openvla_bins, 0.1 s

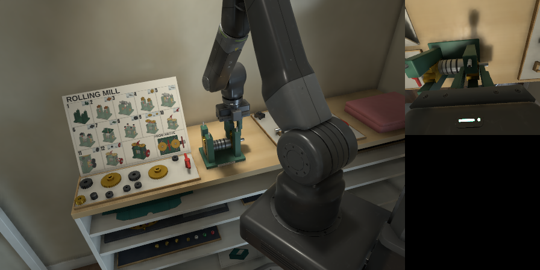R 114 -6 965, 9 83 55, 96 -21 16, 32. Camera 629, -9 -83 -55

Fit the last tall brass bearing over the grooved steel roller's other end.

128 128 128 128 128 128 102
